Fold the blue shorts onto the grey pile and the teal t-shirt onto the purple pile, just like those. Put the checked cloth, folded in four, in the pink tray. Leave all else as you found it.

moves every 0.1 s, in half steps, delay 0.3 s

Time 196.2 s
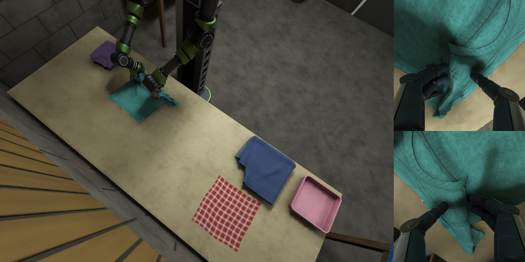C568 R428773437500600500407500462037t500472646i512527646m488527647e437671499 L460773413500600500513500599037t500528645i512473647m488473647e518671437

R505500503t500505500i500496500m500495500 Li500505500
Rt500505500i500496500m500495500 L500500504t500495500i500505500m500505500
R505498503t500505500i500496500m500495500 L502498505t500495500i500505500m500505500
Rt500505500i500496500m500495500 L502498505t500495500i500505500m500505500
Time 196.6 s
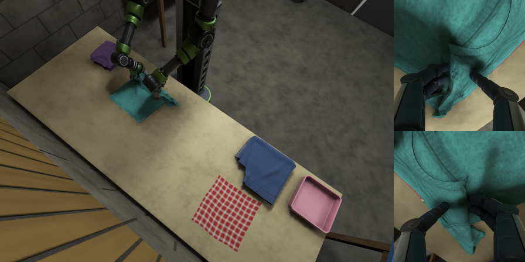C568 R428773437500600500407500462032t500475646i512524646m488524647e438671499 L460773413500600500513500599031t500525645i512476647m488476647e518671437

R505498504t500505500i500496500m500495500 L502498505t500495500i500505500m500505500
Rt500505500i500496500m500495500 Lt500495500i500505500m500505500
R504500502t500505500i500496500m500495500 L502500505t500495500i500505500m500505500
R504500502t500506500i500496500m500495500 Lt500495500i500505500m500505500
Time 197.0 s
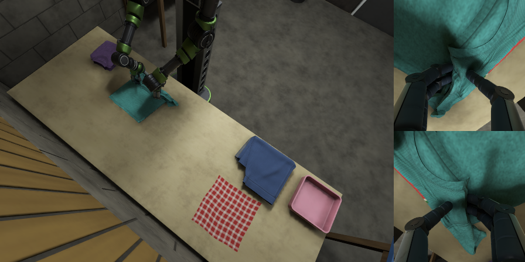C568 R429773437500600500407500462022t500480646i512520646m488519647e438671500 L460773413500600500513500599022t500520645i512481647m488481647e519671437

R505500503t500506500i500496500m500495500 L502500505t500495500i500505500m500505500
Rt500506500i500496501m500495500 Lt500495500i500506500m500505500
R505498503t500506500i500496501m500494500 L502498505t500495500i500506500m500506500
Rt500506500i500495500m500494500 L502500505t500494500i500506500m500506500
